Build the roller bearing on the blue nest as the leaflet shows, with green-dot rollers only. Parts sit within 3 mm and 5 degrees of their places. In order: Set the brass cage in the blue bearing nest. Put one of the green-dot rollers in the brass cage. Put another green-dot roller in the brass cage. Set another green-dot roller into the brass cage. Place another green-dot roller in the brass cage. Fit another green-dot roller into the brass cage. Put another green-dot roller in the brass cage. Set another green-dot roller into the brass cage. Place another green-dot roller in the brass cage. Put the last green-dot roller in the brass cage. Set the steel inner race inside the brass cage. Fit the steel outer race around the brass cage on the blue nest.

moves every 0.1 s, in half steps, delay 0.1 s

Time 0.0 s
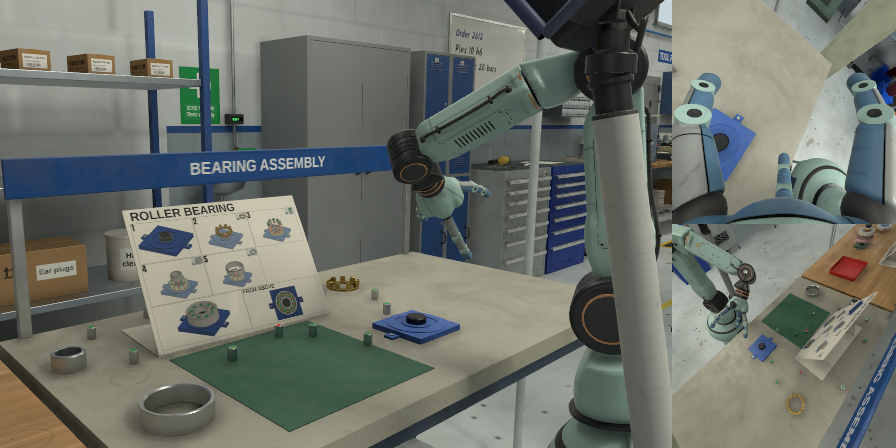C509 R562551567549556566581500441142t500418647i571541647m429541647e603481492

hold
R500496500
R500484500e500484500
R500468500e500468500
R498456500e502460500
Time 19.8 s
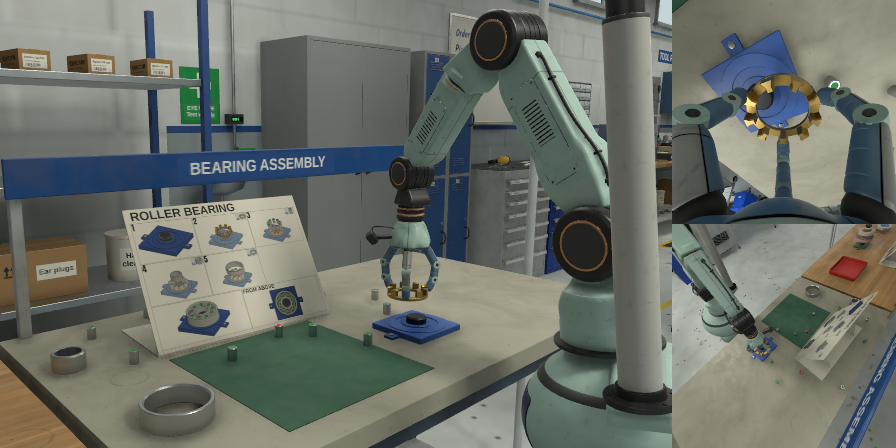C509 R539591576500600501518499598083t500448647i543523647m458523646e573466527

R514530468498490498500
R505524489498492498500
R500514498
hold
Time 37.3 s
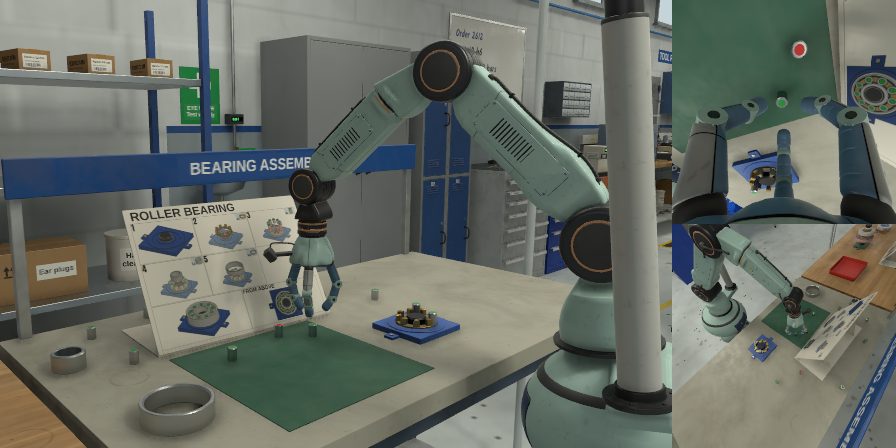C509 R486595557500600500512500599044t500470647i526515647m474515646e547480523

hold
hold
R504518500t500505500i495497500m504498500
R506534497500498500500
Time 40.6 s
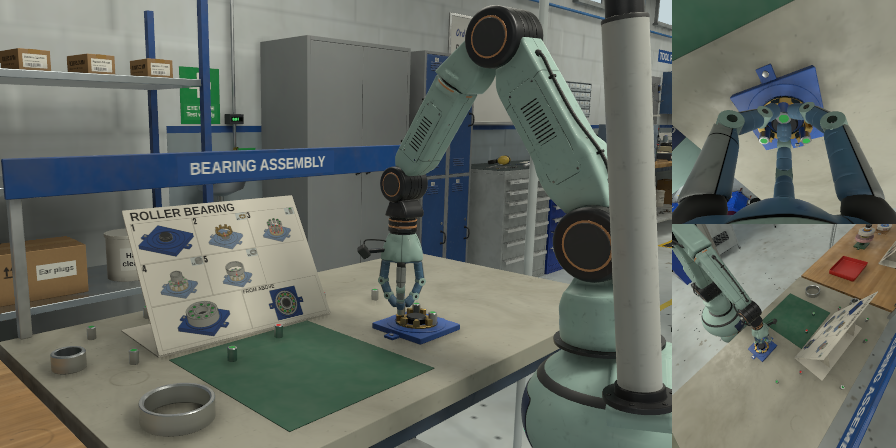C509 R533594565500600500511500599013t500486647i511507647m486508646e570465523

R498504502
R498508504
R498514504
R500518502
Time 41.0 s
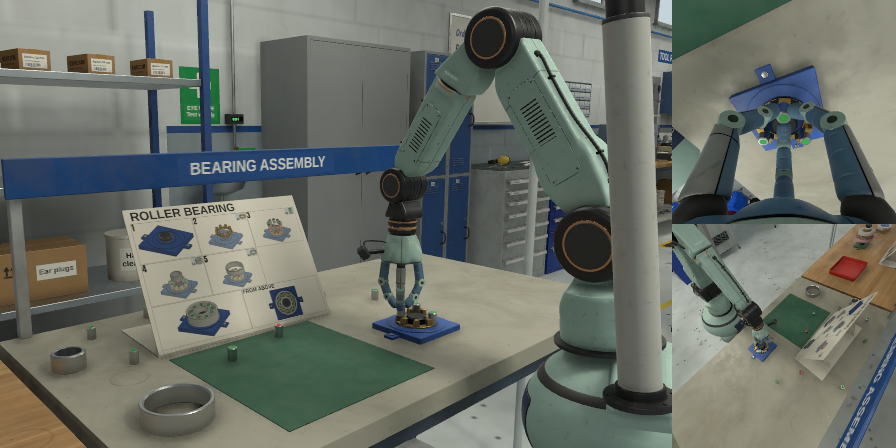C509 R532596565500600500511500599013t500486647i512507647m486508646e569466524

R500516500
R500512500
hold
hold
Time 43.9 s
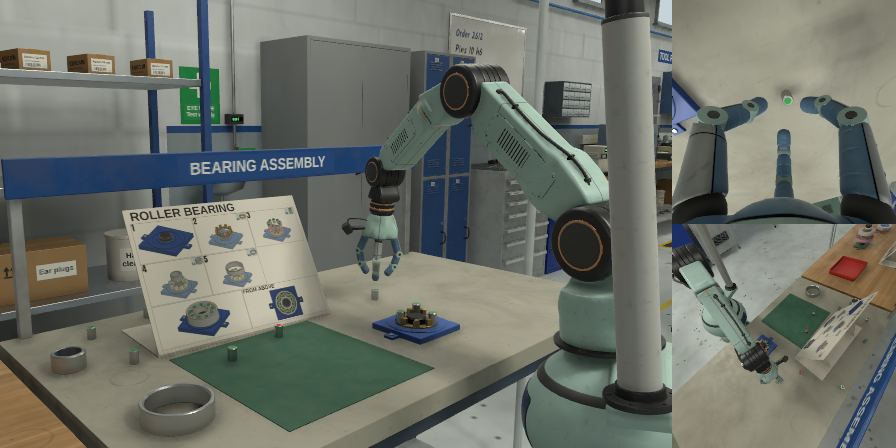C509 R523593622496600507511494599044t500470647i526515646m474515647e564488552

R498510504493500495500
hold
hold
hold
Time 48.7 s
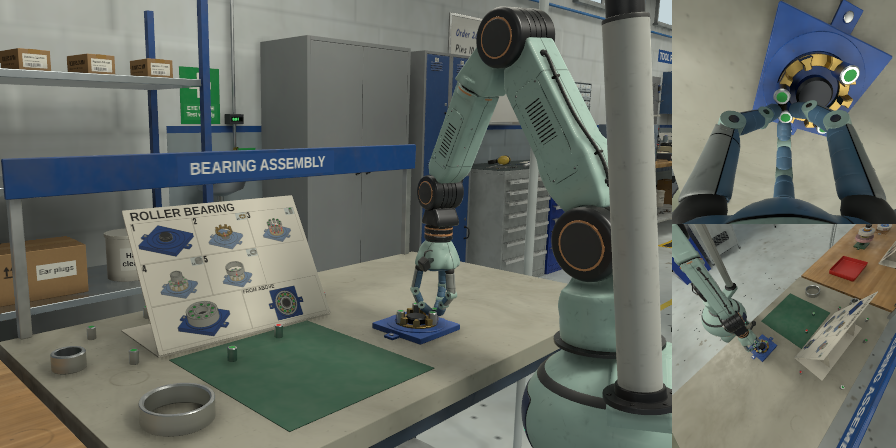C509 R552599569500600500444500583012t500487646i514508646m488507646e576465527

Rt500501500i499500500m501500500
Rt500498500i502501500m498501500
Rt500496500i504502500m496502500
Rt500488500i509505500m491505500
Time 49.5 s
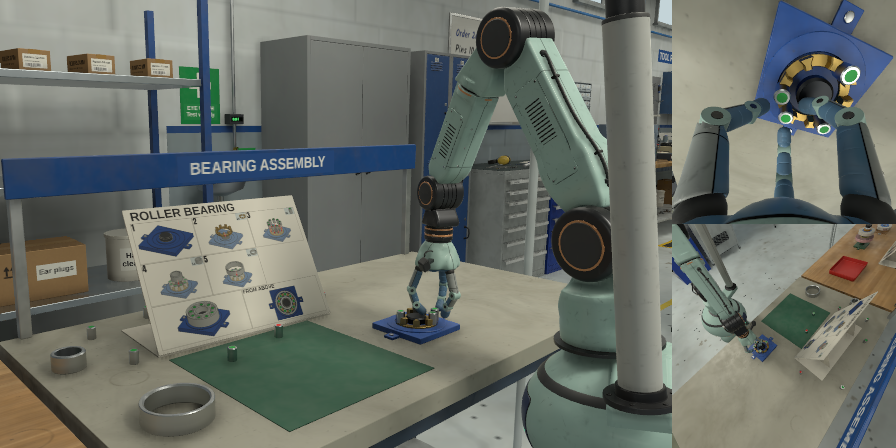C509 R552600569500600500444500583042t500471647i526515647m475515646e576465527

R500484500504500502500
R496468497506500503500
R472454485507500505500
R445450474509500507500
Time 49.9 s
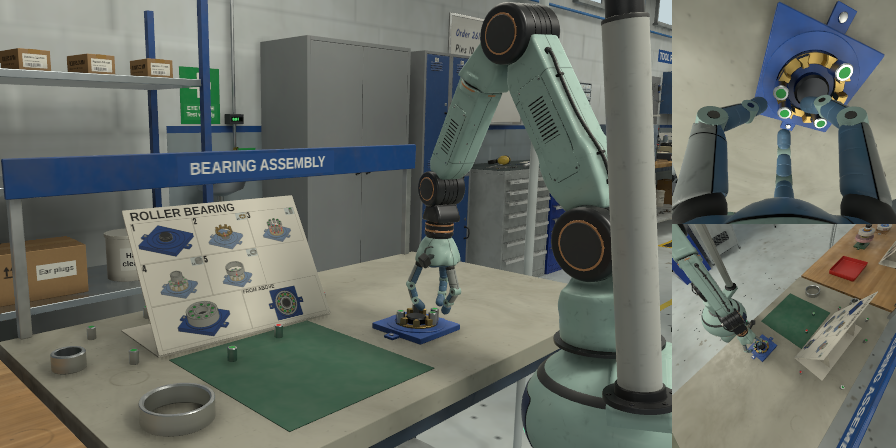C509 R552596569498600502444497583044t500470647i526515647m474515646e578463524

R423466465509500509500
R410482458507500511500
R402492457508500513500
R402500455506500515500
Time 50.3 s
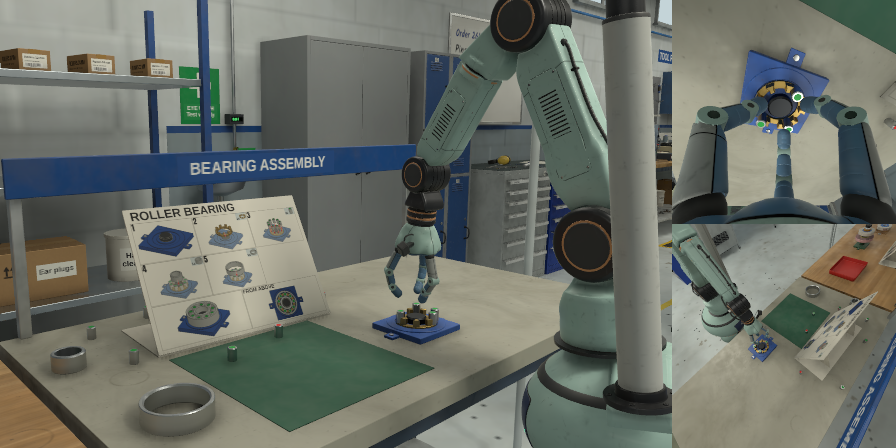C509 R536588562492599509445488583044t500470647i526515647m474515646e578459514

R400502456504500516500
R402500457502498514500
R402502455499498510500
R400502456497500508500
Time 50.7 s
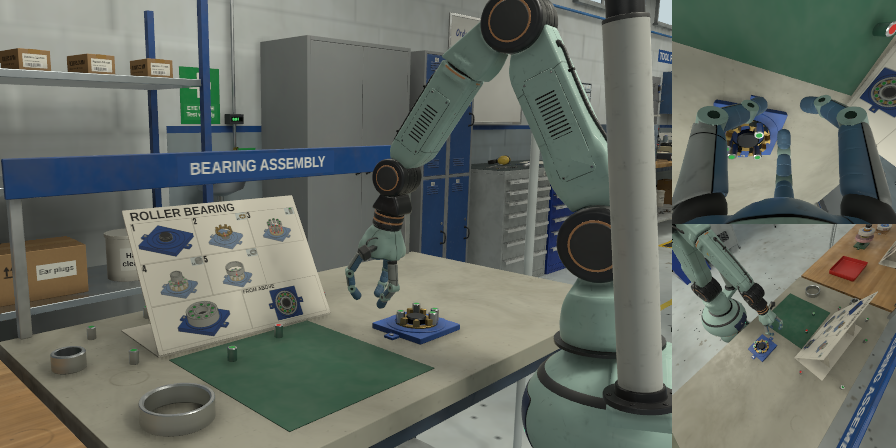C509 R511588551481597513446479582044t500470647i526515647m474515646e570462512

R400502458495500505500
R400502458494498501500
R398502458492498497500
R400502458491500495500
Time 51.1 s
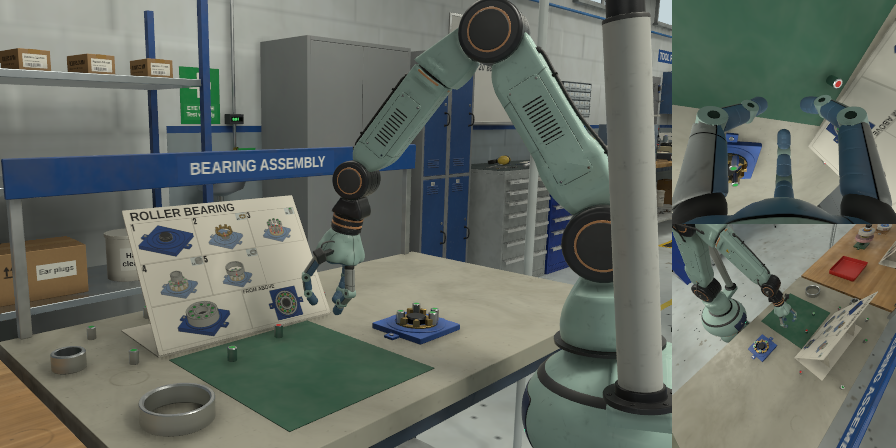C509 R492588542480597510446481582044t500470647i526515647m474515646e561466511

R400502458493500491500
R400502458493498489500
R400504458493498489500
R402508459495500489500
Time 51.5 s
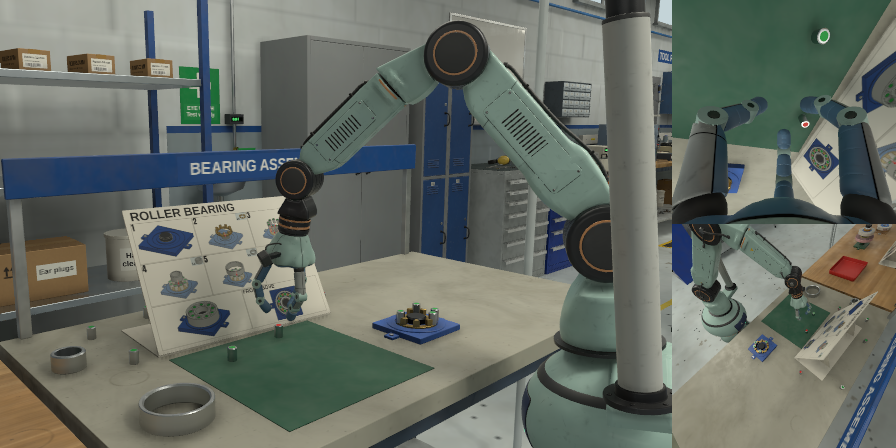C509 R470588532488599505445489583044t500470647i526515647m474515646e546476510

R413520464495500489500
R430528470497500490500
R455532481497500492500
R479528492497500494500
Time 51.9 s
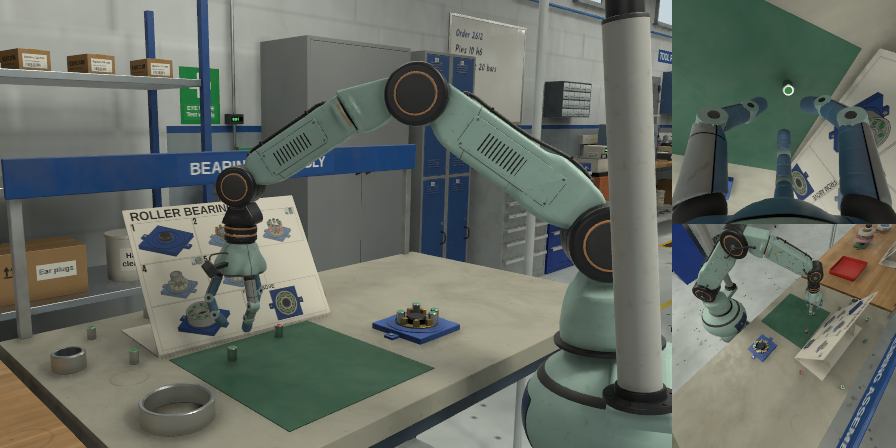C509 R452592524497600501444498583044t500470647i526515647m474515646e531492509

R494516499
R500504500500500500500
hold
hold
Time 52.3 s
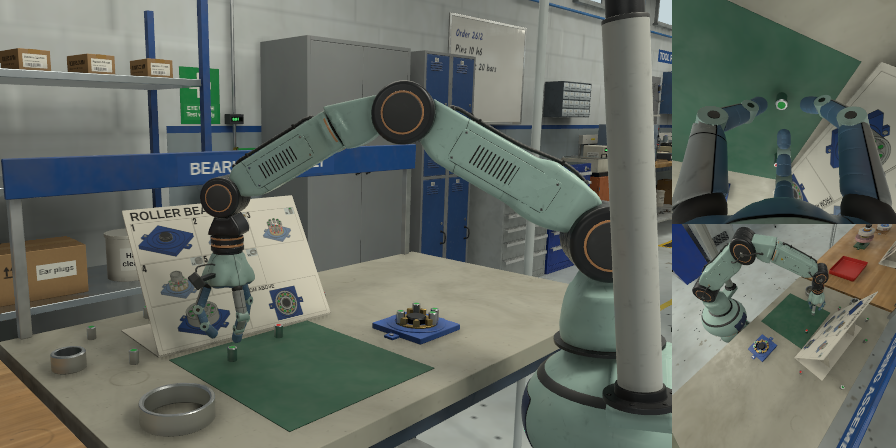C509 R449596523500600500444500583044t500470647i526515647m474515646e527497509

R504518500t500505500i495498500m504498500
R508534499
R506534499t500505500i495497500m504498500
R502524500t500505500i495497500m504498500
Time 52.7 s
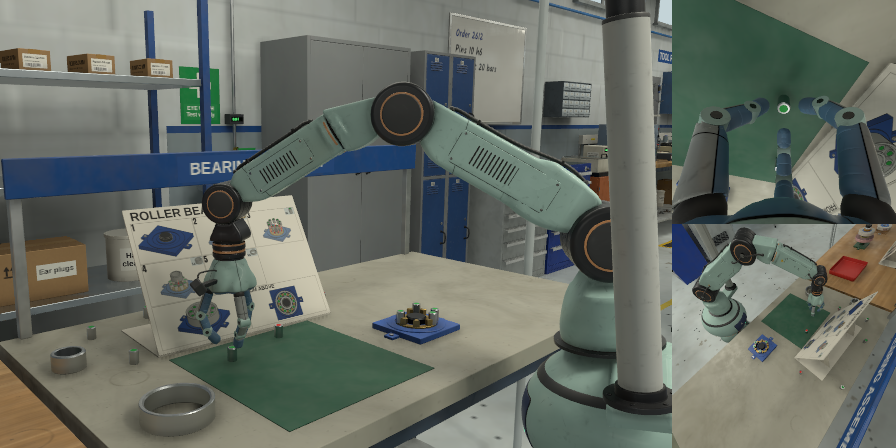C509 R450600522500600500444500583038t500473647i523514647m476514646e526498509

R502518500t500505500i496497500m504498500
R500510500t500505500i495497500m504498500
R500504500t500505500i495497500m504497500
Rt500505500i495497500m504497500
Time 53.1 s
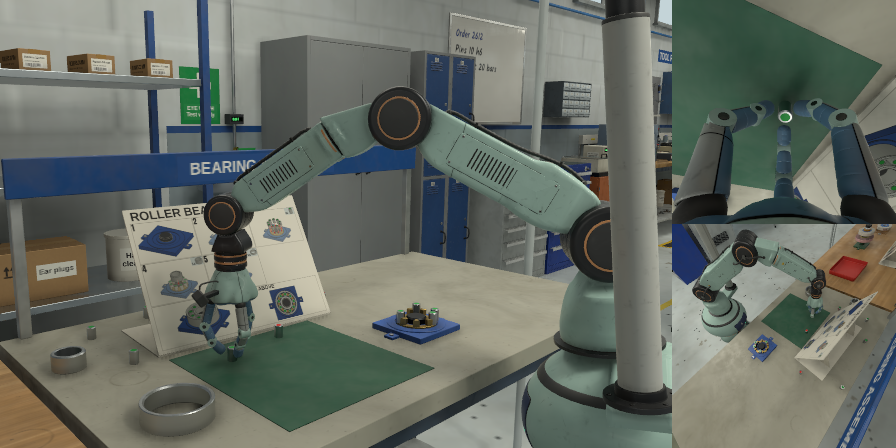C509 R450604522500600500444500583025t500480647i517510647m481511646e526500509

Rt500505500i495497500m504497500
Rt500505500i495497500m504498500
Rt500505500i495497500m504498500
Rt500500499i499500499m504498500
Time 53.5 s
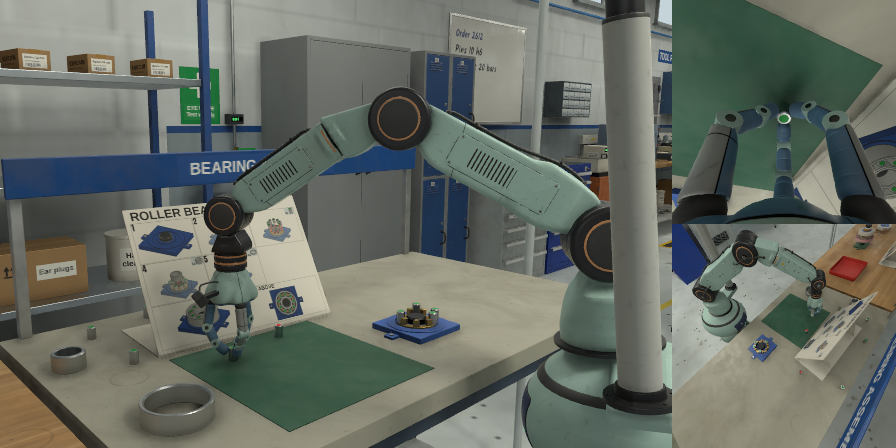C509 R450604522500600500444500583016t500485647i513508647m485509647e526500509

R500498500t500504498i495497497m504498498
R500486500t500508496i490493494m509495495
R502468502t500509496i488493493m509495494
R513448509
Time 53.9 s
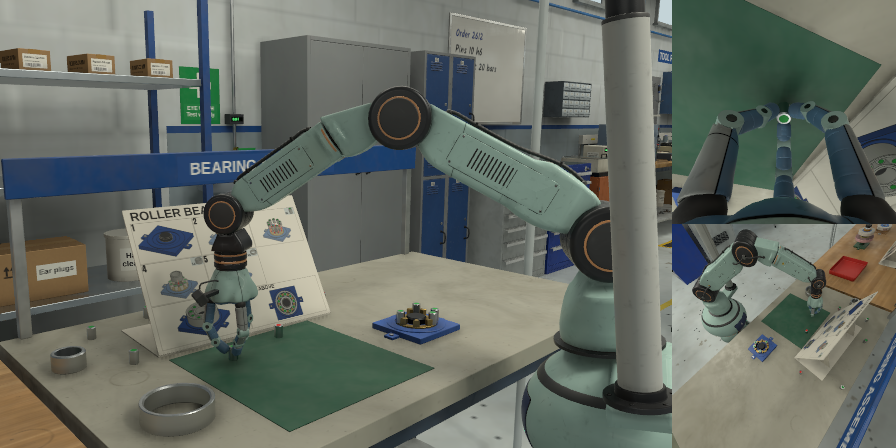C509 R450603522500600500444500583014t500486647i512507647m486508647e526499509

R528436519i489494494
R554448534
R574468546
R585484552
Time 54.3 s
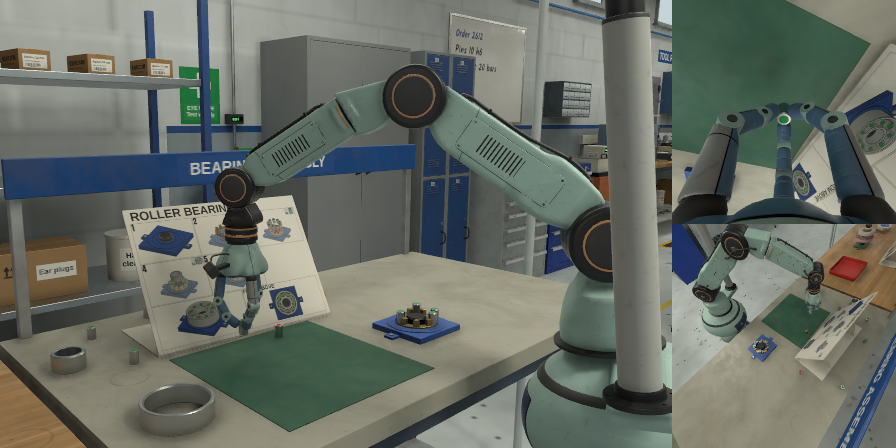C509 R457591527500600500444500583013t500486646i512507647m486508646e533489510

R587494552t500509496i489492494m510494495
R587496552t500510495i487492493m511493494
R585498554t500511495i486491492m513492493
R587500554
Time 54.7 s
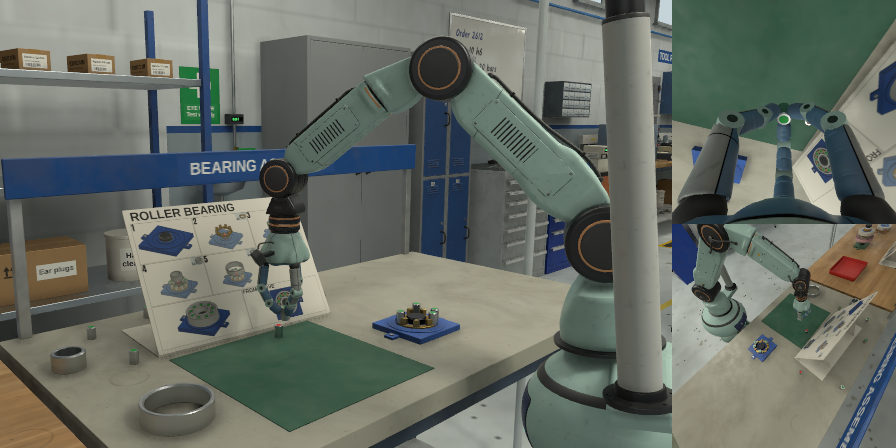C509 R476589538500600500444500583013t500486646i512507647m486508646e545478515

R587500552
R585498552
R585498554
R587500554
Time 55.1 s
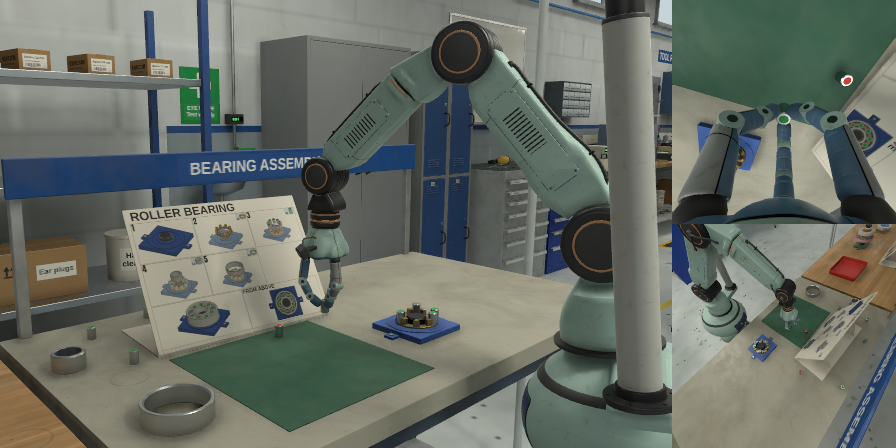C509 R497589552500600500444500583012t500486646i511507647m487508646e557471519

R587500552t500510495i487492493m511493494
R585500552t500511495i486491492m512492493
R585500554
R587500554
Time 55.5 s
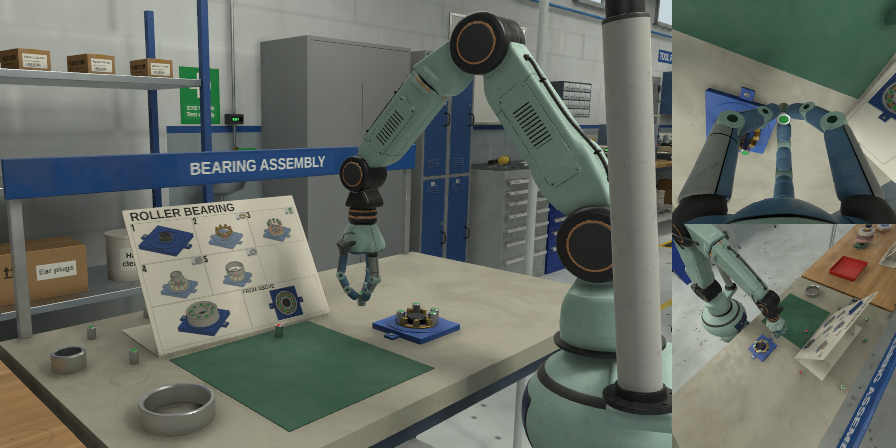C509 R516589564500600500444500583012t500486646i511507647m486508646e566467523

R585504550
R574508546
R559514537
R535522520
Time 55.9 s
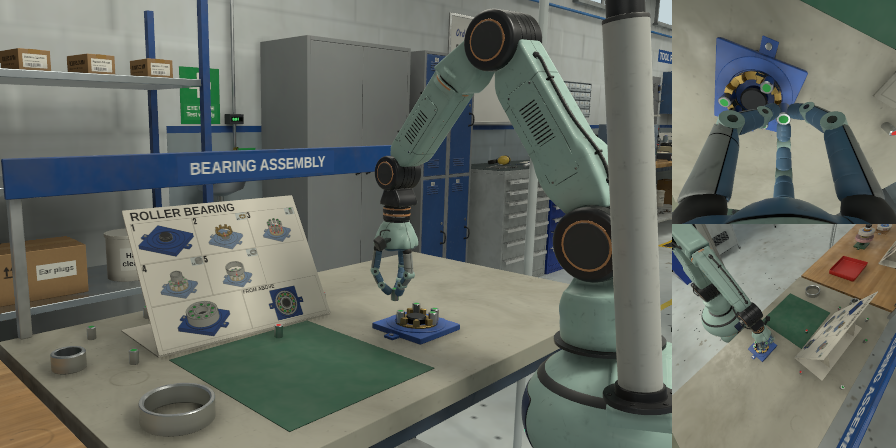C509 R532590574500600500444500583012t500486647i511507647m486508646e571466526

R511524507
R500514500t500510495i488492493m510493494
R498504500t500508496i490493495m508495496
R500500500
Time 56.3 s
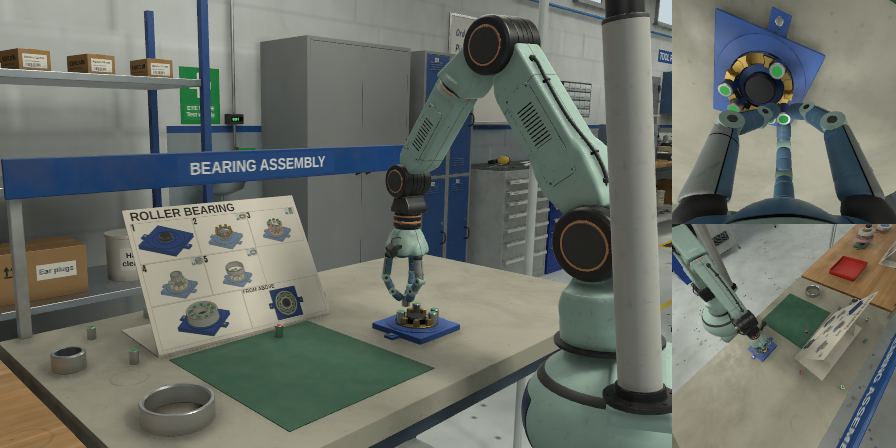C509 R536594577500600500444500583012t500486647i511507647m486508646e571468529

hold
R500500500
R498504500
R498510500
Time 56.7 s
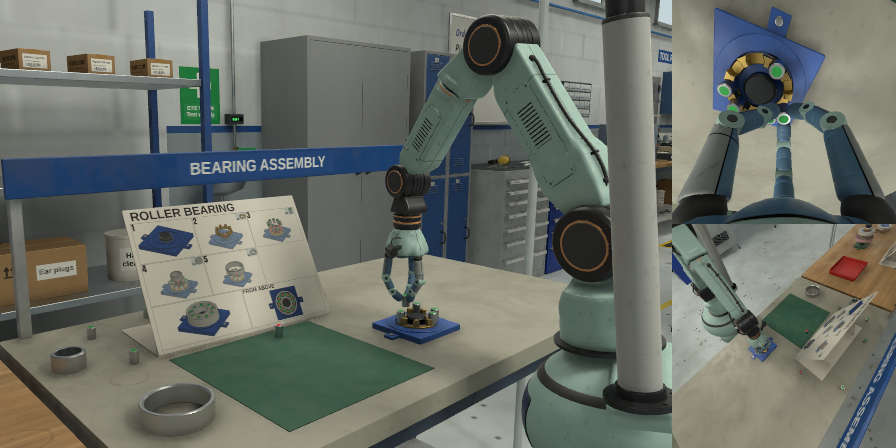C509 R536594577500600500444500583013t500486647i512507647m486508646e571468529

R500516500
R500518500
R500518500
R500514500
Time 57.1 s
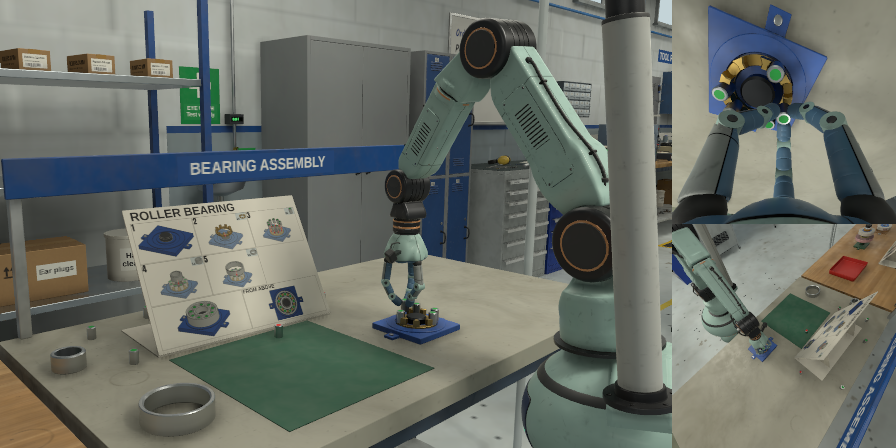C509 R536597577500600500444500583013t500486647i512507647m486508646e569469531

R500508500
hold
Rt500509496i489493493m510494495
Rt500511495i487492492m511493494
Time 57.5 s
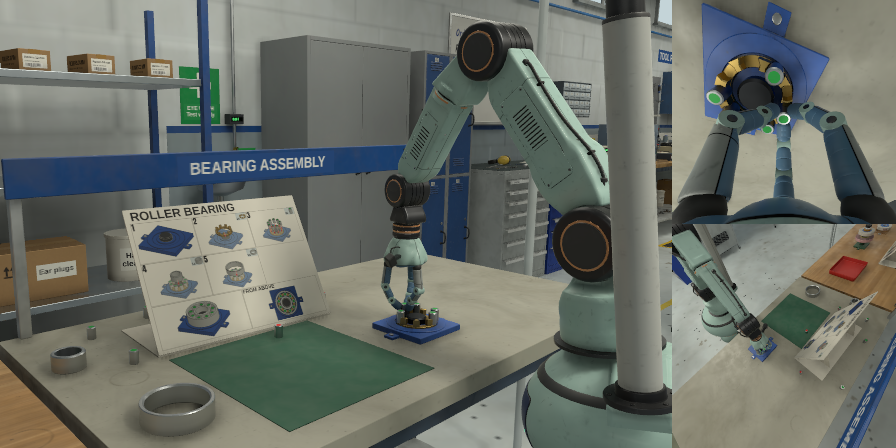C509 R536599577500600500444500583013t500486647i511507647m486508646e569470532

Rt500508496i490493494m509494495
Rt500503499i497498499m503498499
R500504500t500499500i501501500m499501500
Rt500497500i503502500m497502500
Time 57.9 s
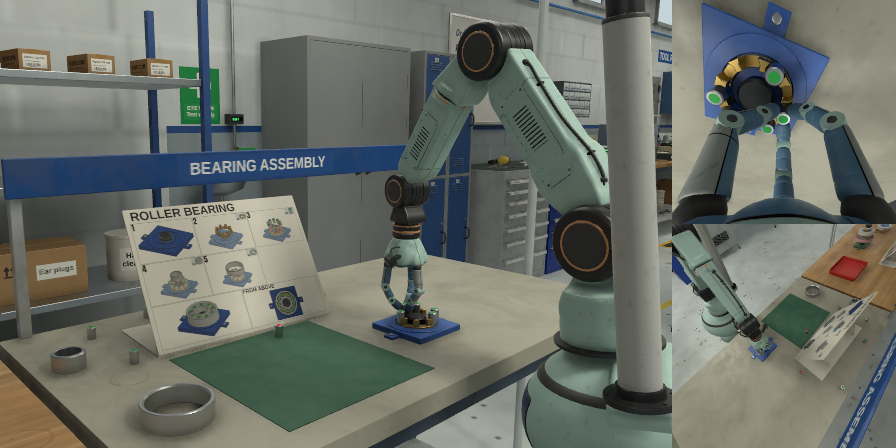C509 R536599577500600500444500583014t500485647i511507647m485507646e568470532

Rt500495500i505503501m496503500
R500502500t500484499i517510500m486509500
Rt500487499i520511500
Rt500491500m493504500
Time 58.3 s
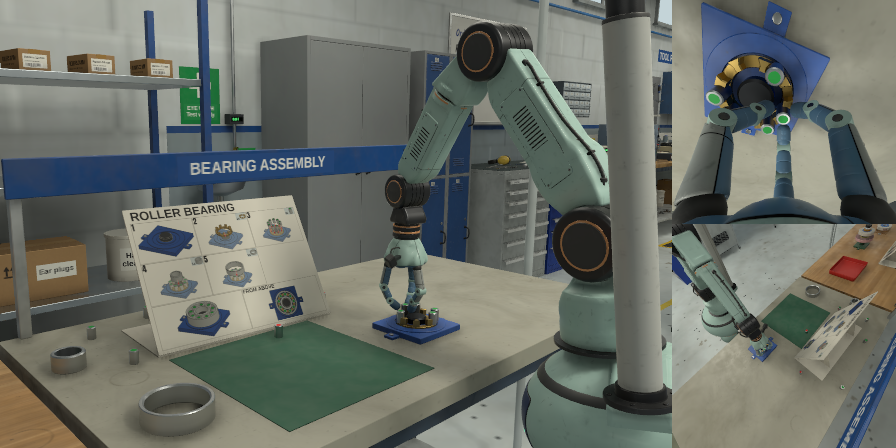C509 R536600577500600500444500583033t500475647i519511646m478513646e568470532

Rt500498500i505503500m499501500
R500492500i498499500
R500480500i496498501
R500462500
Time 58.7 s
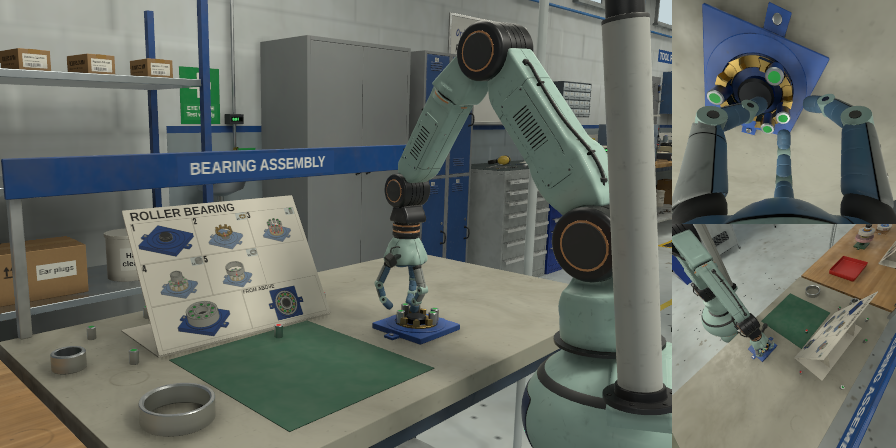C509 R536599577500600500444500583046t500470646i528516646m474515646e569470532

R500446500
R500448500
R500464500
R500480500
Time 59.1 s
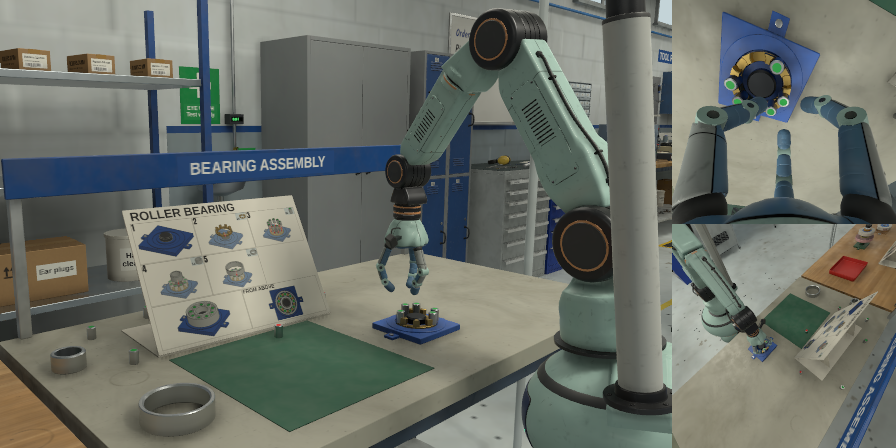C509 R536587577500600500444500583044t500470646i526515647m474515646e573465526

hold
hold
hold
B500501499
B500504498
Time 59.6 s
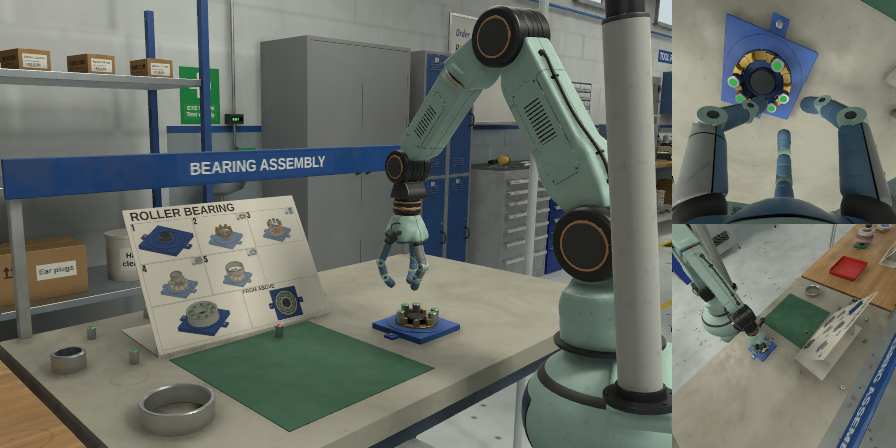C509 R536587577500600500444500583044t500470646i526515647m474515646e573465525

B501508496
B502512493
B502516490
B502519488
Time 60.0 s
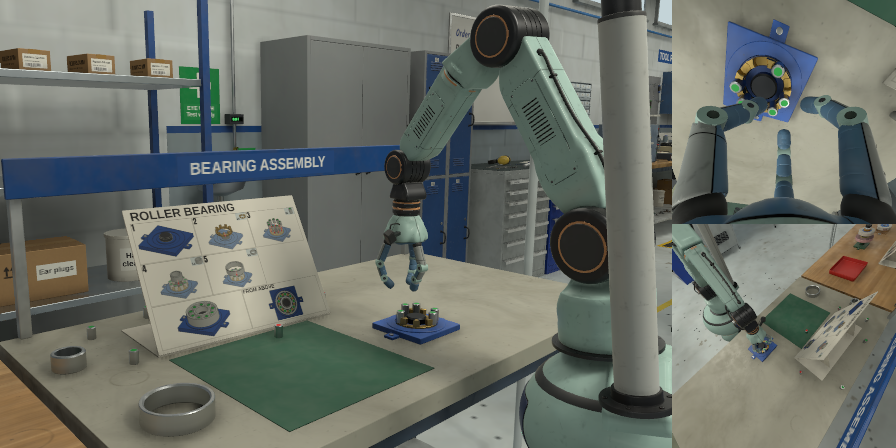C509 R535587575500600500446500584044t500470646i526515647m474515646e572465523

B503522487
R500500500 B503525485
B503528483
B504531481
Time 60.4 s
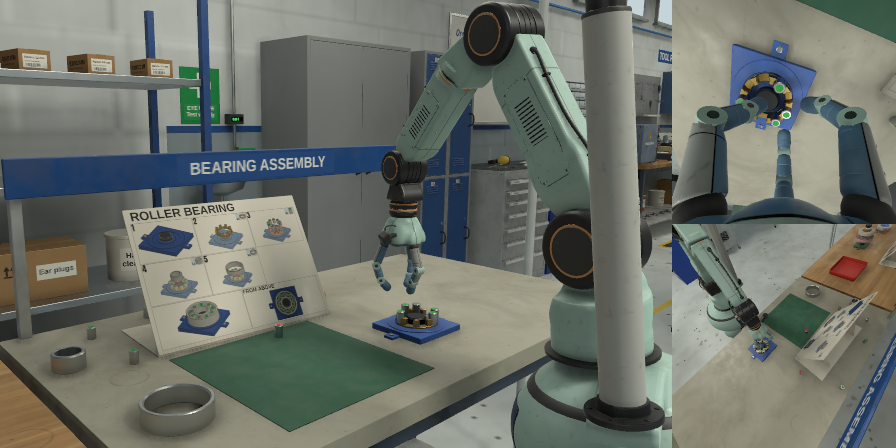C509 R533587568500600500450500587044t500470646i526515647m474515646e566465514

B505533480
B505534479
B504535479
B504537478
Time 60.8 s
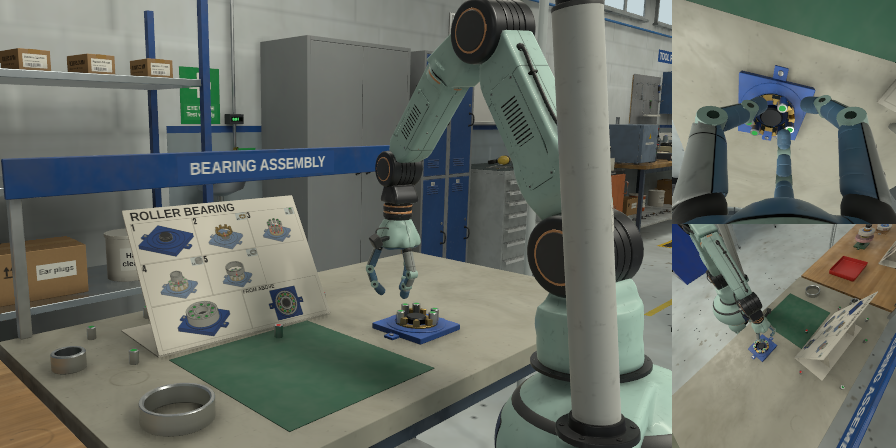C509 R529587560500600500456500590044t500470646i526515647m474515646e559465504

B505538477
B505538477
B505537477
B505537477
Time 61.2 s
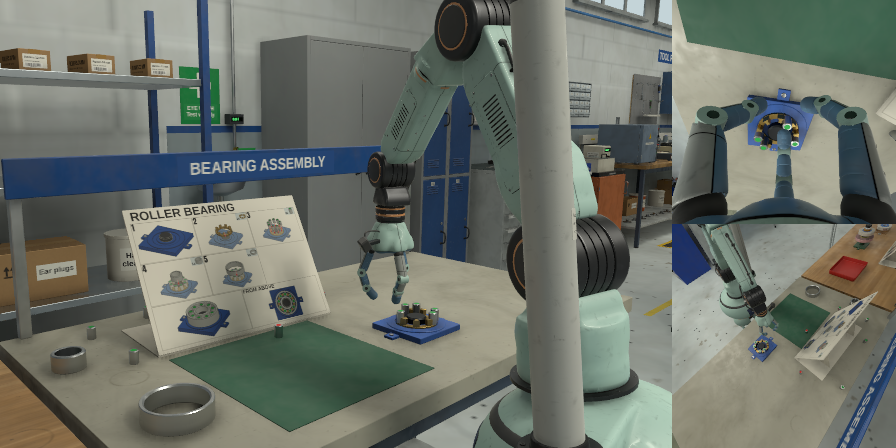C509 R524587551500600500462500593044t500470646i526515647m474515646e550465493

B505536478
B505534480
B504533480
B504531481
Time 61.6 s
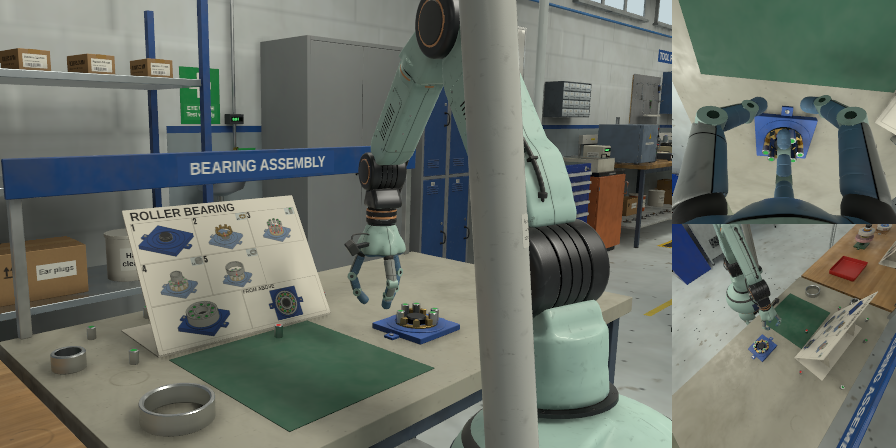C509 R519587543500600500468500595044t500470646i526515647m474515646e541465484

B504528483
B503525485
B502522486
B502519488
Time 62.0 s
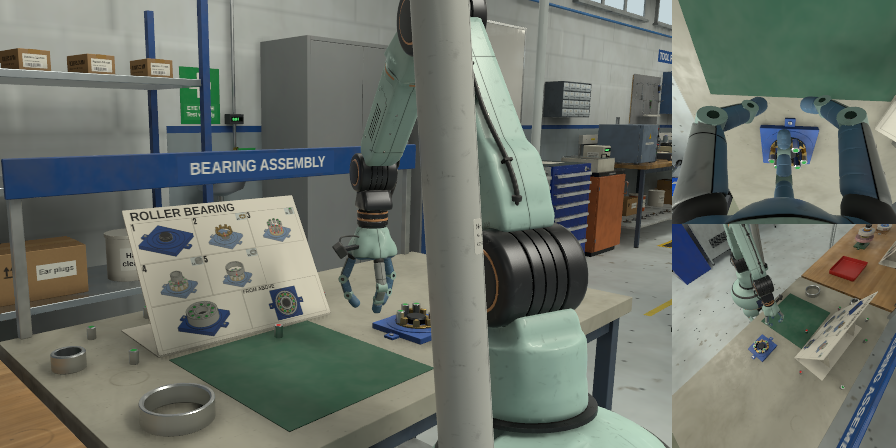C509 R515587538500600500472500596044t500470646i526515647m474515646e536465478

B502516491
B502513493
B501509495
B500504497
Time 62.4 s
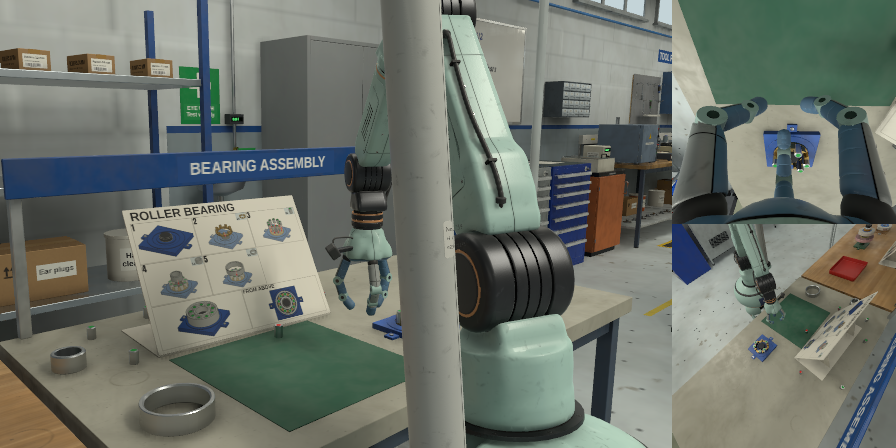C509 R512587535500600500475500597044t500470646i526515647m474515646e531465474

hold
hold
hold
hold
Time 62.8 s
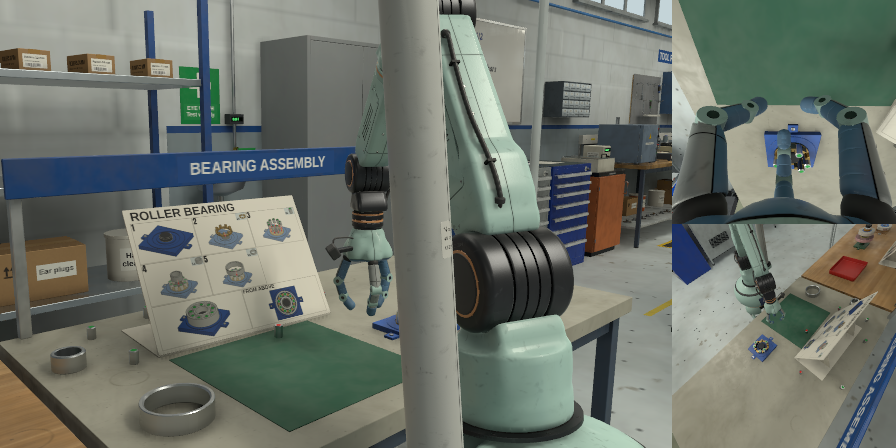C509 R513587535500600500475500597044t500470646i526515647m474515646e531465474

hold
hold
R485500494504502502500
R466500484509506505500
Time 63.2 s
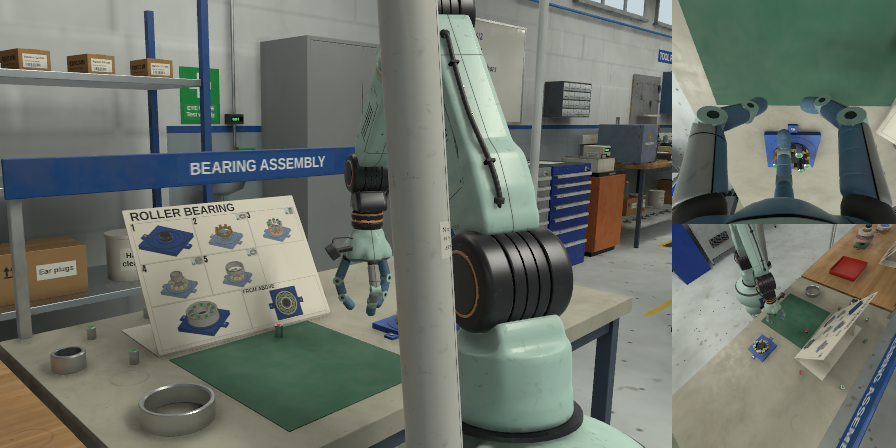C509 R512587535500600500476500597044t500470646i526515647m474515646e530465474

R439500475513508507500
R418500472515510508500
R402500471516512512500
R396500472514512514500
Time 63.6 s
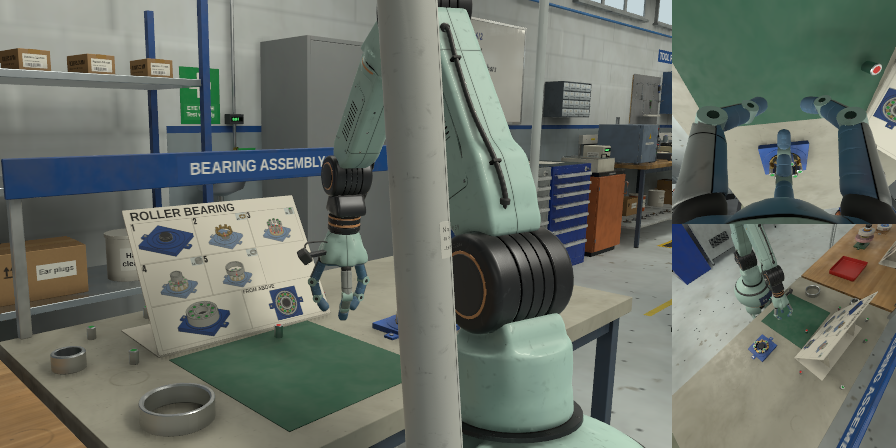C509 R497587529495599510483489598044t500470646i526515647m474515646e528463468

R394500476512512517500
R393500481510512519500
R393502485509512521500
R394502488506512519500
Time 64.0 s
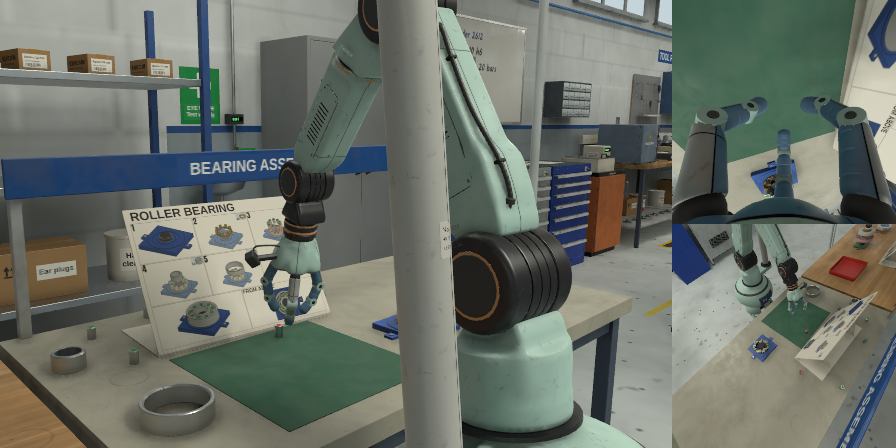C509 R473587524485597520494479597044t500470646i526515647m474515646e522463465

R392500493500512514500
R390500493493514511500
R389500495489514505500
R389500497486512498500
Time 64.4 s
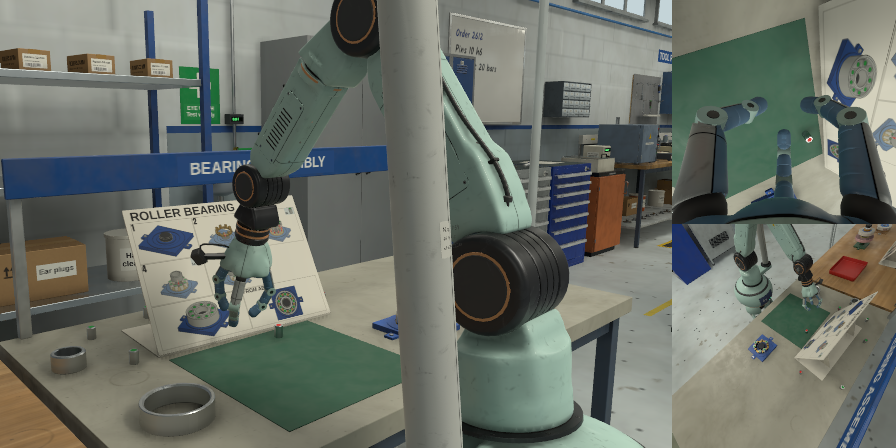C509 R450587522478595521506480598044t500470646i526515647m474515646e513467466

R389500497483512494500
R387502495483514492500
R389506495485512490500
R393512495486510488500
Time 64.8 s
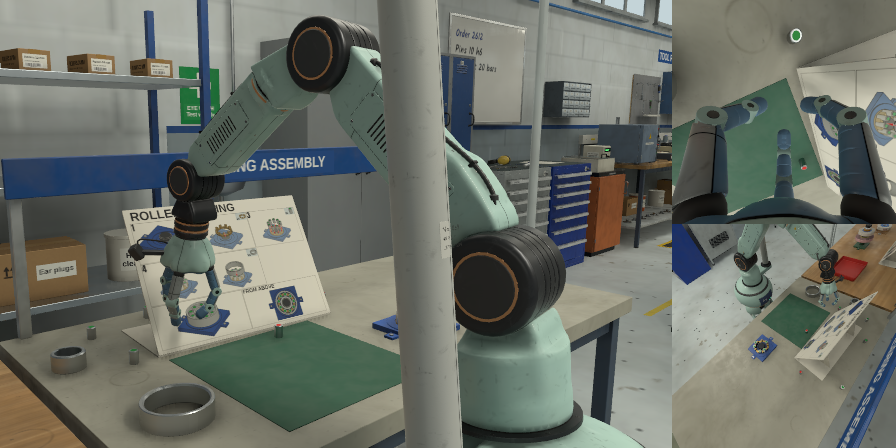C509 R422587520488599509516493598044t500470646i526515647m474515646e493483472

R407524493486510488500
R425536493489510489500
R455538497493510491500
R482532498495508493500
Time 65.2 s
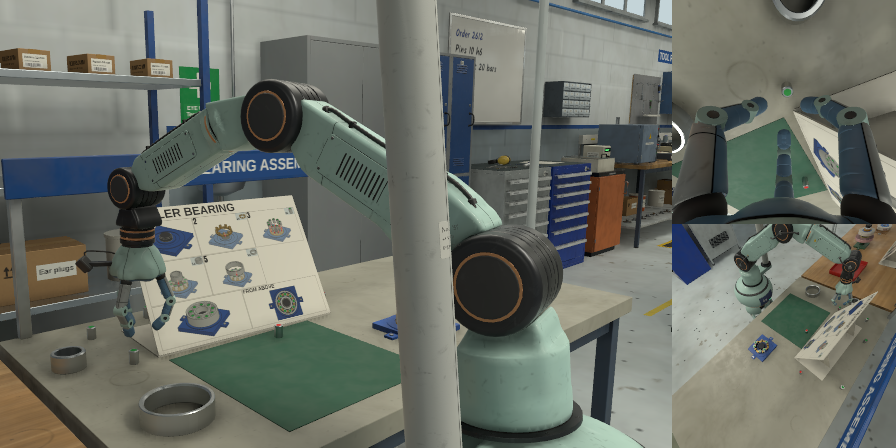C509 R407593519497600502522499597044t500470646i526515647m474515646e481499475

R496516500497504494500
R498504500498500498500
R500500500
hold
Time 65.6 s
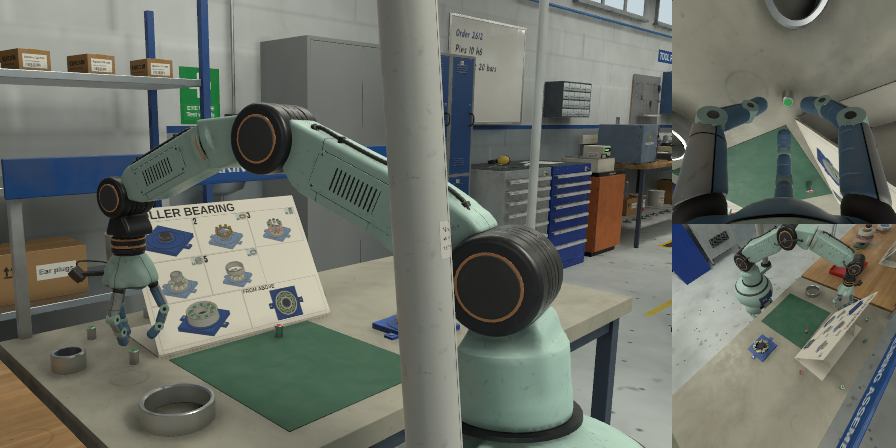C509 R406596518500600499525500597044t500470646i526515647m474515646e477507477

R500504502t500505500i495497499m504498500
R497518506
R495532509502500502500i495497500m504498500
R497534504t500505500i496498500m504498500
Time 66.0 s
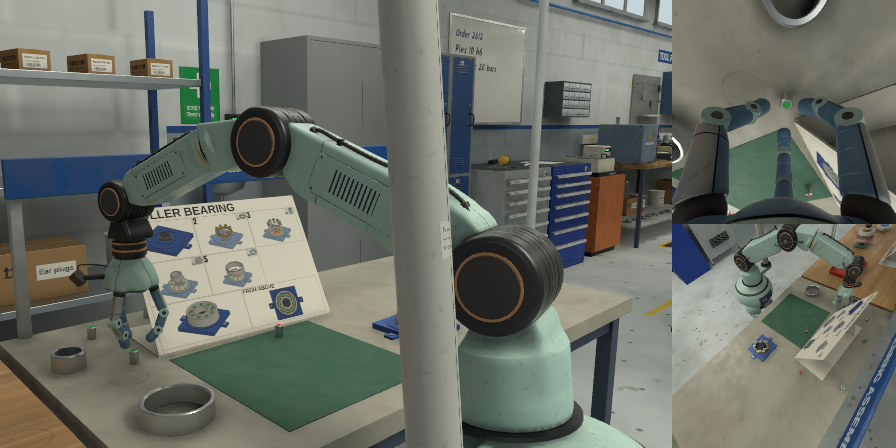C509 R405599519500600500525500597036t500474646i522513646m477514646e477508477

R498528500i496498500m504498500
R500520500t500505500i496497500m504498500
R500510500500500500500t500505500i496498500m504497500
Rt500505500i496498500m504497500
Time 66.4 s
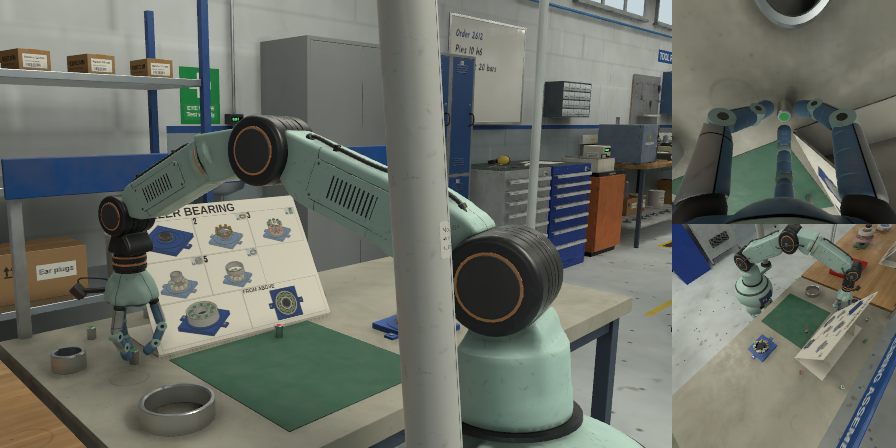C509 R405604520500600500525500597027t500479646i518510647m481511646e475511478

Rt500505500i496498500m504497500
Rt500505500i496497500m504498500
Rt500505500i496497500m504498500
Rt500499500i500499500m504498500
